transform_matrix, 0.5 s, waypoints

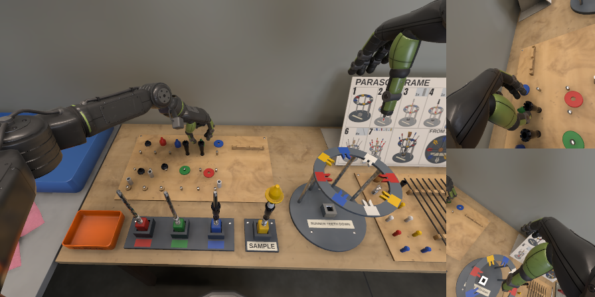R 423 -253 412, 0 0 -100, 100 0 0, 96, tips 15 -12 123, 21 106 124, 4 106 125, -13 107 122, -28 104 102. L 610 75 90, -1 0 -100, -48 88 0, 32, tips 15 -23 125, 24 -70 126, 6 -70 126, -10 -40 66, -22 -39 60. Base. Head 0 49. Camera 102 -1 617, 66 0 -75, 0 -100 0
right matrix: 0.001 1.000 -0.002 0.423 1.000 -0.001 0.001 -0.253 0.001 -0.002 -1.000 0.412; gripper: 0.096; thumb: 0.015 -0.012 0.123; index: 0.021 0.106 0.124; middle: 0.004 0.106 0.125; ring: -0.013 0.107 0.122; little: -0.028 0.104 0.102
left matrix: -0.879 -0.477 -0.012 0.610 -0.477 0.879 -0.004 0.075 0.012 0.002 -1.000 0.090; gripper: 0.032; thumb: 0.015 -0.023 0.125; index: 0.024 -0.070 0.126; middle: 0.006 -0.070 0.126; ring: -0.010 -0.040 0.066; little: -0.022 -0.039 0.060
base: 0.000 0.000 0.000
head: -0.001 0.850

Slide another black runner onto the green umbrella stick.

right matrix: 0.001 1.000 -0.002 0.423 1.000 -0.001 0.000 -0.253 0.000 -0.002 -1.000 0.412
left matrix: -0.876 -0.481 -0.005 0.614 -0.481 0.876 0.001 0.076 0.004 0.003 -1.000 0.068; gripper: 0.023; thumb: 0.015 -0.028 0.124; index: 0.024 -0.065 0.125; middle: 0.006 -0.065 0.125
